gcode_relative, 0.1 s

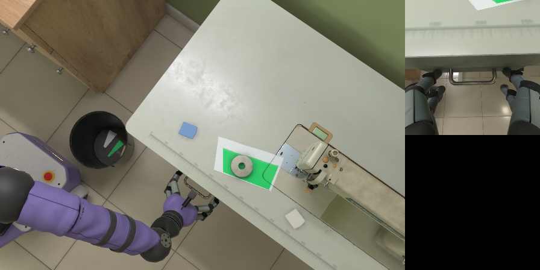R 380 -611 687, 59 -1 -81, 0 -100 0, 112, tips 18 -64 146, 18 64 147, -18 64 147, -18 -64 147. Camera 410 -615 1742, 10 8 -99, 59 -81 0

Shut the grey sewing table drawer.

G91 G1 X-4.3 Y-0.8 Z0.0 A0.0 B0.0 C0.0 S111.0
